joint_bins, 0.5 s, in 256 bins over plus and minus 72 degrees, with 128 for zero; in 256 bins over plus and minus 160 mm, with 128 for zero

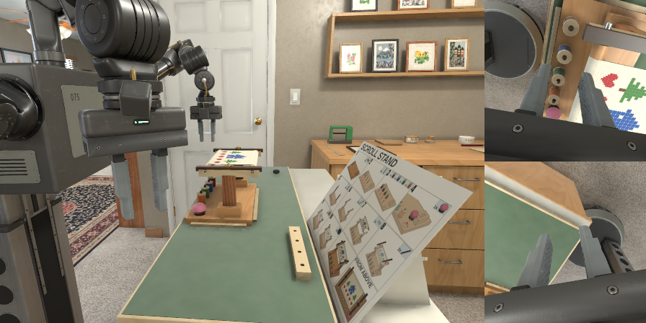R joints 145 56 -130 125 -81 28 25, 401 -397 264, 0 0 -100, -81 -59 0, 31. L joints 133 43 -117 133 -72 25 80, 401 286 241, 0 0 -100, 99 -10 0, 32. Torso joints 713. Base. Camera 526 -717 399, 1 97 -24, 100 -1 -1

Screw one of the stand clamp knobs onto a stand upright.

128 128 128 128 128 128 128 72 128 128 128 127 128 128 127 74 128 128 128 133
